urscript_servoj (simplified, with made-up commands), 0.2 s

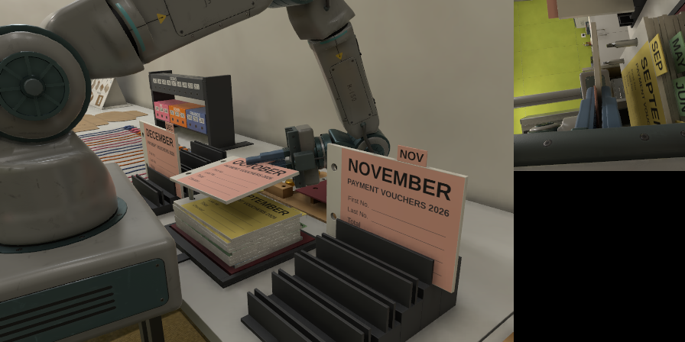R joints -7 65 0 88 32 106 105, 406 157 133, -90 42 -12, 11 -6 -99, 6. Torso joints 559. Base. Camera 73 -509 364, 43 85 -31, 88 -47 -5
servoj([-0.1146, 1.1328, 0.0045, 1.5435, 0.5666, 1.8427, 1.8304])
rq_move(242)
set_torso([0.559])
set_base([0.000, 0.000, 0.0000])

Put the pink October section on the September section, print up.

servoj([-0.1147, 1.1495, 0.0012, 1.5353, 0.5710, 1.8358, 1.8335])
rq_move(254)
set_base([0.000, 0.000, -0.0001])
